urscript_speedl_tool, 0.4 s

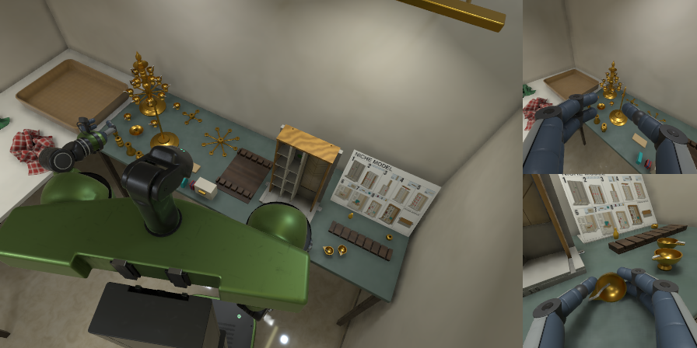R 306 1450 611, 78 24 58, 59 4 -81, 30, tips 0 -25 145, 12 18 147, -12 25 147. L -513 901 797, -12 35 93, 99 0 13, 34, tips 0 26 145, 12 -25 147, -12 -25 146. Base. Camera 2276, 5 83 56, 100 -6 0

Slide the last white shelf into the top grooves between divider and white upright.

speedl(in_tool([0.055, -0.003, -0.009, 0.04, -0.11, -0.03]), a=5) # right
rq_move(231) # right
set_thumb([0.000, 0.000, 0.000]) # right
set_index([0.000, 0.000, 0.000]) # right
set_middle([0.000, -0.004, -0.001]) # right
speedl(in_tool([0.000, 0.000, 0.000, 0.00, 0.00, 0.00]), a=5) # left
rq_move(187) # left
set_thumb([0.000, 0.000, 0.000]) # left
set_index([0.000, 0.000, 0.000]) # left
set_middle([0.000, 0.000, 0.000]) # left
set_base([0.000, 0.000, 0.000])
